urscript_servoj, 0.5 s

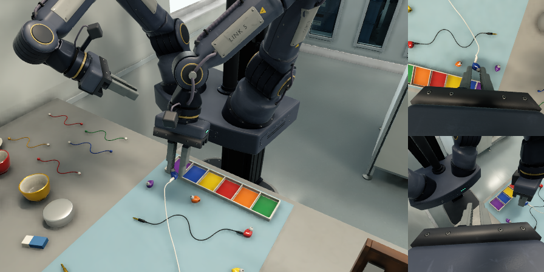R joints -25 46 -6 68 25 104 54, 407 26 191, -66 38 -64, 50 87 0, 14. L joints -2 16 8 118 -46 41 61, 444 206 79, 30 7 -95, 33 -94 4, 18. Torso joints 422. Camera 802 597 581, -60 -52 -61, -66 75 1
servoj([-0.4280, 0.8070, -0.1104, 1.1888, 0.4400, 1.8078, 0.9414]) # right
rq_move(222) # right
servoj([-0.0374, 0.2810, 0.1474, 2.0553, -0.8070, 0.7182, 1.0643]) # left
rq_move(214) # left
set_torso([0.422])

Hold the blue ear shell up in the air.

servoj([-0.5294, 1.0353, -0.0638, 0.9673, 0.5050, 1.7435, 1.0714]) # right
servoj([0.1597, 0.0372, 0.2437, 2.2496, -0.4979, 0.5772, 0.1117]) # left
rq_move(255) # left
